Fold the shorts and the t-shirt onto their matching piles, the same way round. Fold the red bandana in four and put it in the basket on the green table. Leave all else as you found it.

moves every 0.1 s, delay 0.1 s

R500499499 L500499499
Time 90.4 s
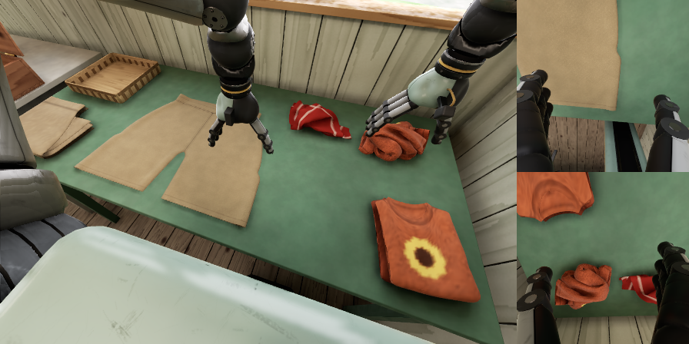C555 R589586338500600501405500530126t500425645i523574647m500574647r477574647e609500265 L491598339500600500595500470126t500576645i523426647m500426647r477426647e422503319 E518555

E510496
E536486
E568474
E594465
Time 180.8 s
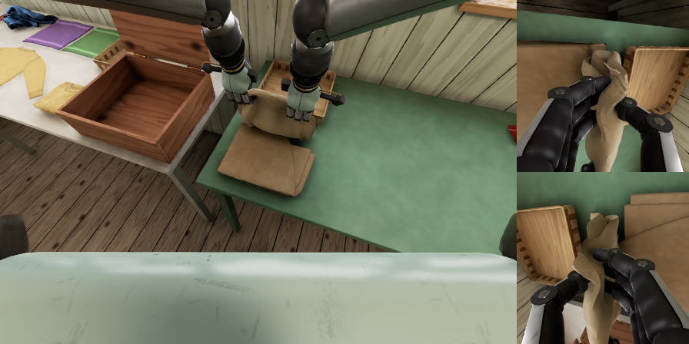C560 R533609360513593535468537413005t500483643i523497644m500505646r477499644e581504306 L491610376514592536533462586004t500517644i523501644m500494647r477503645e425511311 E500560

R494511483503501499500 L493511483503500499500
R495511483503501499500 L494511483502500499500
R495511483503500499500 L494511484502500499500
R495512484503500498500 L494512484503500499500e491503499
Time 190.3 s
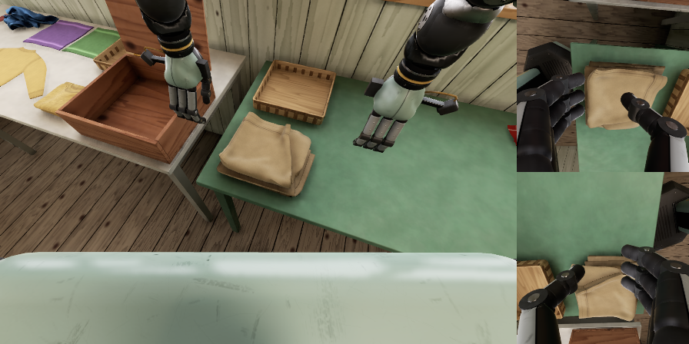C560 R568594328500600503465503406045t500468645i523531646m500531646r477531646e623508279 L464593347501600503535497594045t500532645i523470646m500469646r477469646e407502299 E500560

R525494510499500500500e500493492 L491494510499500500500
R523495509499500500500e501497495 L490496509
R519496508499500500500 L492497508499500500500
R514498506 L495498506
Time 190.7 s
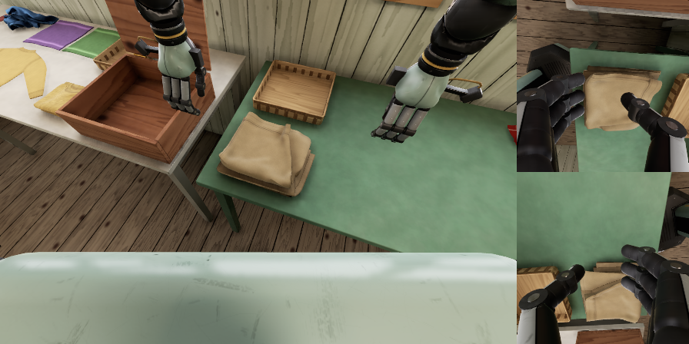C560 R580591333500600501465501406045t500468645i523531646m500531646r477531646e625507275 L460591353500600500535500594045t500532645i523470646m500469646r477469646e409502299 E500560

R509499503 L496499503
R504499500
R501498499
R499499499500500500500
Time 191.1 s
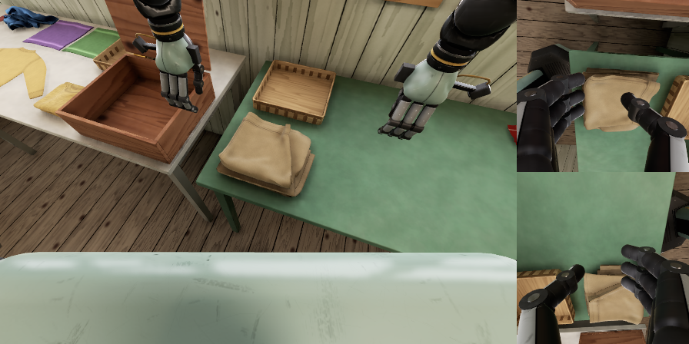C560 R584591335500600501465500406045t500468645i523531646m500531646r477531646e626507274 L459591354500600500535500594045t500532645i523470646m500469646r477469646e409502299 E500560

R499499499
hold
hold
R498499499 L499500499
L498500499
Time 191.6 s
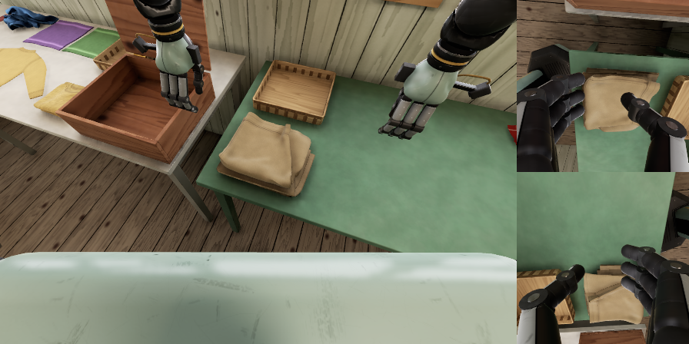C560 R584591335500600500465500406045t500468645i523531646m500531646r477531646e626507274 L459591354500600500535500594045t500532645i523470646m500469646r477469646e409502299 E500560

R498499499
hold
hold
hold
B500499500
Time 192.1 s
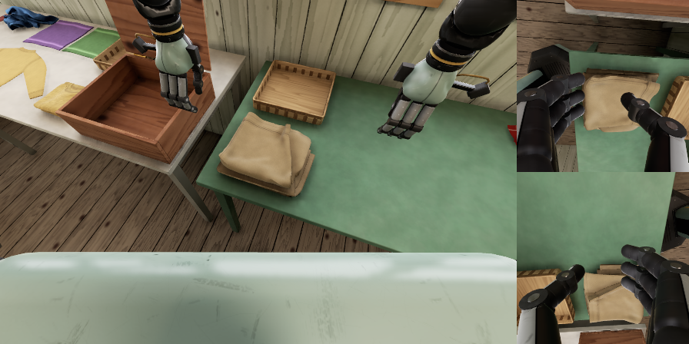C560 R583591335500600500465500406045t500468645i523531646m500531646r477531646e625507274 L458591354500600500535500594045t500532645i523470646m500469646r477469646e409502299 E500560

B501495498
B501490497
L501499499500500501500 B501484495
B502479493
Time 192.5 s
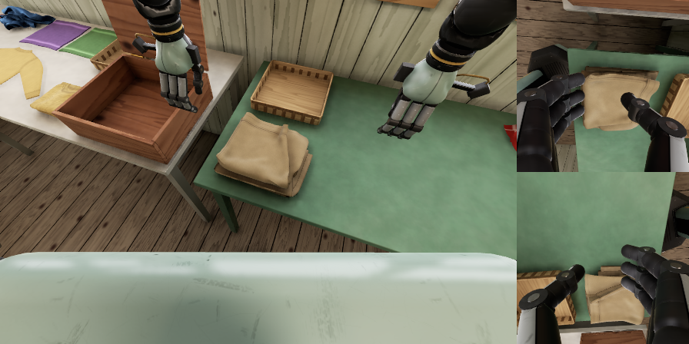C560 R584591335500600500465500406045t500468645i523531646m500531646r477531646e625507274 L458591354500600500535500594045t500532645i523470646m500469646r477469646e409502299 E500560

B503474492
B503469491
B503465489
B504460487
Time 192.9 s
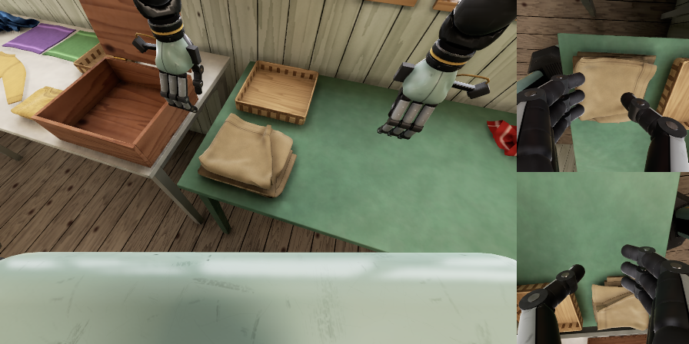C560 R584591335500600500465500406045t500468645i523531646m500531646r477531646e624507275 L458591354500600500535500594045t500532645i523470646m500469646r477469646e407502299 E500560

B505456485
B505451484
B505448484
B505443482
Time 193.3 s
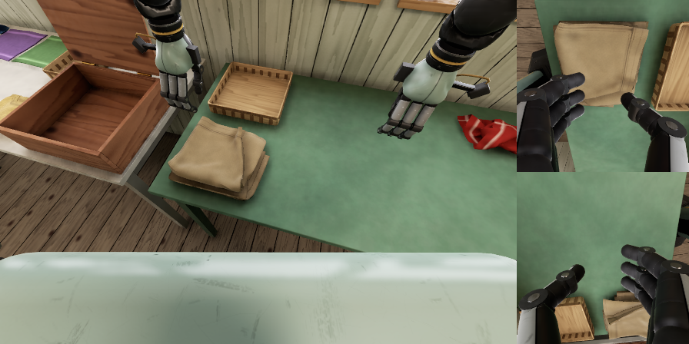C560 R584591335500600500465500406045t500468645i523531646m500531646r477531646e626507274 L458591354500600500535500594045t500532645i523470646m500469646r477469646e410502299 E500560

B505441481
B505438480
B506436480
B506433479
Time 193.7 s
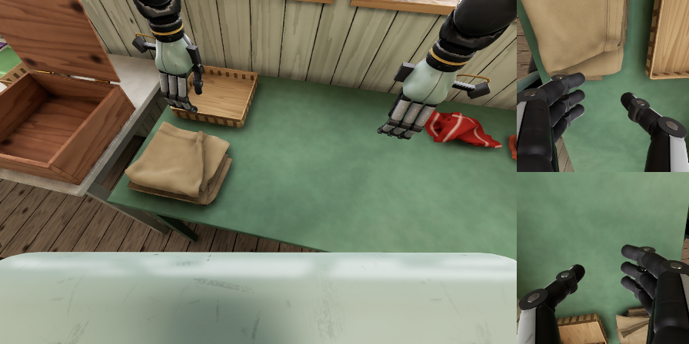C560 R584591335500600500465500406045t500468645i523531646m500531646r477531646e626507274 L458591354500600500535500594045t500532645i523470646m500469646r477469646e409502299 E500560

B506430478
B506430478
B506428477
B506428477
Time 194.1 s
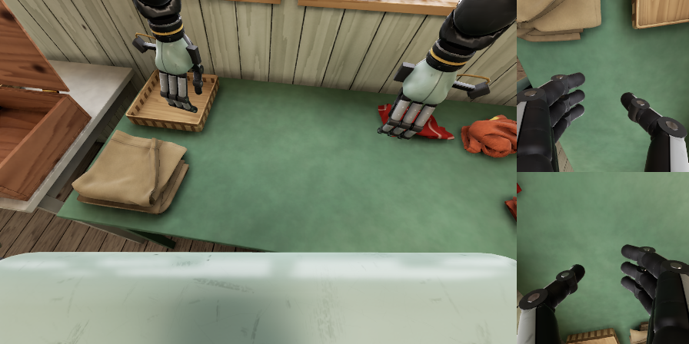C560 R584591335500600500465500406045t500468645i523531646m500531646r477531646e621507275 L458591354500600500535501594045t500532645i523470646m500469646r477469646e405502298 E500560

B506428477
B507429477
B507428477
B506429477
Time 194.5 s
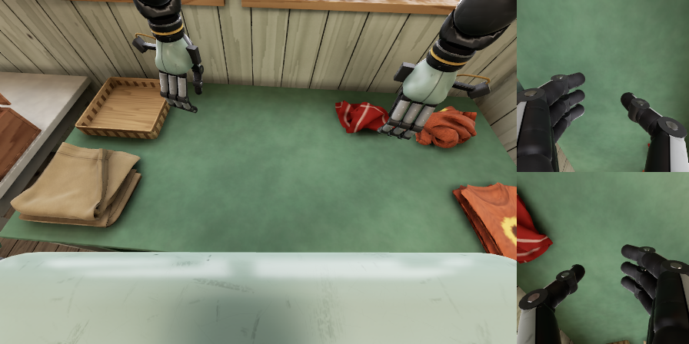C560 R583591335499600501465500406045t500468645i523531646m500531646r477531646e621507275 L458591354500600500535500594045t500532645i523470646m500469646r477469646e405502298 E500560

B506431478
B506433479
B505435479
B505437480
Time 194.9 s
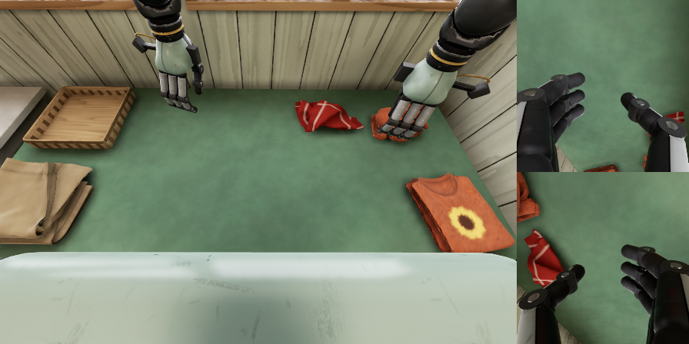C560 R583591335499600500465500406045t500468645i523531646m500531646r477531646e621507275 L458591354499600500535501594045t500532645i523470646m500469646r477469646e405502298 E500560

B506441481
B505445482
B505447483
B505451485
